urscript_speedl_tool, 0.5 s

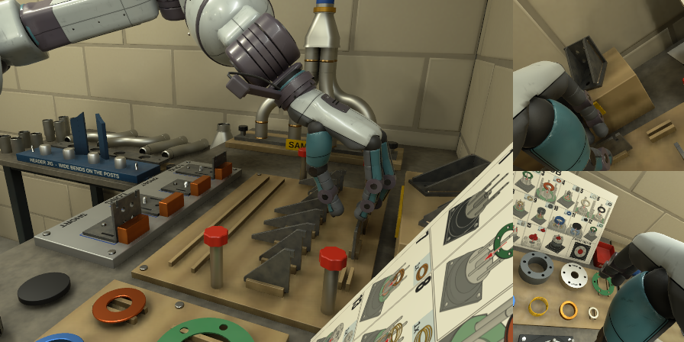R -342 -27 209, 0 100 0, 70 0 -71, 119, tips 21 -14 152, 30 130 154, 6 130 155. L 137 218 485, 14 99 -5, -91 15 38, 15, tips 21 -40 153, 29 -76 155, 6 -75 155. Base. Camera 295, 1 33 94, 100 -2 0

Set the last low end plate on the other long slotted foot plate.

speedl(in_tool([0.000, 0.000, 0.000, 0.00, 0.00, 0.00]), a=5) # right
rq_move(0) # right
set_thumb([0.000, 0.000, 0.000]) # right
set_index([0.000, 0.000, 0.000]) # right
set_middle([0.000, 0.000, 0.000]) # right
speedl(in_tool([-0.005, -0.012, 0.046, 0.00, 0.00, 0.00]), a=5) # left
rq_move(223) # left
set_thumb([0.000, 0.000, 0.000]) # left
set_index([0.000, 0.000, 0.000]) # left
set_middle([0.000, 0.000, 0.000]) # left
set_base([0.000, 0.000, 0.000])
